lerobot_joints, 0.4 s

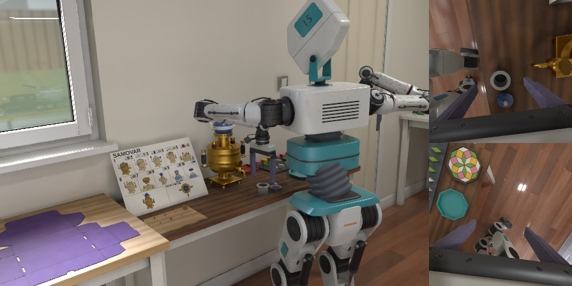R joints 137 100 -104 143 -68 115 -73, 221 -360 299, 0 0 -100, -85 -53 0, 128. L joints 88 38 -110 126 76 -74 16, 325 130 90, 0 0 -100, 96 28 0, 121. Torso joints 358. Base. Camera -1276 957 730, 91 -33 -25, -35 -93 -4
{"right_j1.pos": 137.2, "right_j2.pos": 100.3, "right_j3.pos": -104.2, "right_j4.pos": 142.8, "right_j5.pos": -67.5, "right_j6.pos": 115.0, "right_j7.pos": -73.3, "right_grip.pos": 100, "left_j1.pos": 88.3, "left_j2.pos": 37.7, "left_j3.pos": -110.3, "left_j4.pos": 125.6, "left_j5.pos": 76.2, "left_j6.pos": -73.7, "left_j7.pos": 16.4, "left_grip.pos": 95, "t1.pos": 358.0, "forward.pos": 0.0, "left.pos": 0.0, "turn_left.pos": 0.0}

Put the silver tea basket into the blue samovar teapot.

{"right_j1.pos": 137.2, "right_j2.pos": 100.3, "right_j3.pos": -104.2, "right_j4.pos": 142.8, "right_j5.pos": -67.5, "right_j6.pos": 115.0, "right_j7.pos": -73.2, "right_grip.pos": 100, "left_j1.pos": 87.3, "left_j2.pos": 37.6, "left_j3.pos": -110.9, "left_j4.pos": 125.2, "left_j5.pos": 74.7, "left_j6.pos": -73.0, "left_j7.pos": 16.5, "left_grip.pos": 95, "t1.pos": 358.0, "forward.pos": 0.0, "left.pos": 0.0, "turn_left.pos": 0.0}
